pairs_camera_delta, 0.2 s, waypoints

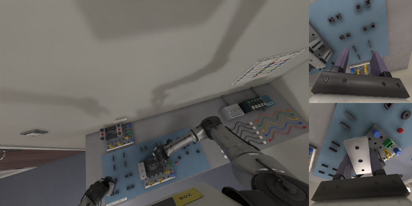R 39 372 755, 0 43 90, 90 40 -19, 43. L -285 519 667, 0 43 90, -97 -22 11, 54. Base. Camera 1011, 0 -43 -90

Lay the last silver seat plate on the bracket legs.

R: position x=+1 y=+11 z=-17 rotation rx=+0.0 ry=-4.5 rz=-9.5 grip=-10 | L: position x=+0 y=+0 z=+0 rotation rx=+0.0 ry=-0.1 rz=-0.1 | base forward=+0 left=+0 turn_left=+0.0
